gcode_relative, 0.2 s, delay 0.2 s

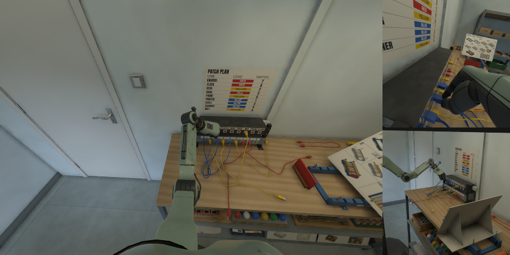R 469 -588 170, 24 -34 -91, -76 -65 5, 0, tips 17 48 148, 21 68 152, 8 52 87, -14 49 77. Base. Head -43 41. Camera 87 -52 782, 55 -51 -66, -68 -74 0

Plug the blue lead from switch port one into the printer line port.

G91 G1 X-4.1 Y1.7 Z7.2 A0.0 B0.0 C0.0 S0.6
M100 (thumb) -0.2 1.7 0.2
M100 (index) 0.2 -2.1 -0.7
M100 (middle) 0.0 0.0 1.7
M100 (ring) 0.0 0.0 1.7
M100 (base) 0.5 0.0 0.0
